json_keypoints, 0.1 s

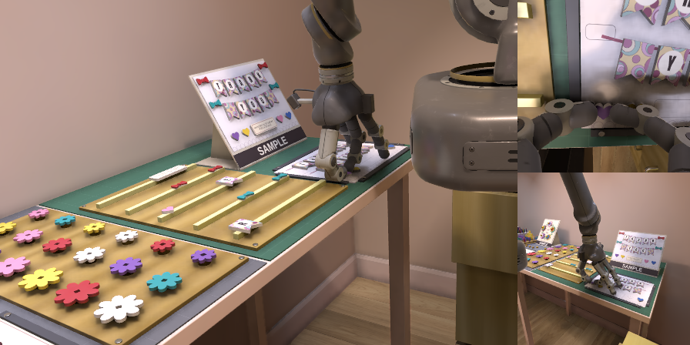R 294 -266 4, -3 -9 -100, -33 -94 9, 12, tips 0 -19 158, 30 110 168, 0 16 161, -30 110 168. Camera 151 700 321, 29 -91 -30, -96 -28 -9
{"arm": {"points": [297.5, -255.2, 123.5, 299.7, -251.0, 2.6, 289.2, -280.8, 5.5], "thumb": [0.0, -18.7, 158.3], "index": [30.3, 110.3, 167.6], "middle": [0.0, 16.4, 160.6], "ring": [-30.3, 109.7, 167.8]}}

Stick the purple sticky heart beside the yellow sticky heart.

{"arm": {"points": [297.4, -255.2, 123.7, 299.8, -250.9, 2.7, 289.2, -280.8, 5.6], "thumb": [0.0, -19.7, 158.3], "index": [30.3, 111.3, 167.6], "middle": [0.0, 17.4, 160.6], "ring": [-30.3, 109.8, 167.8]}}
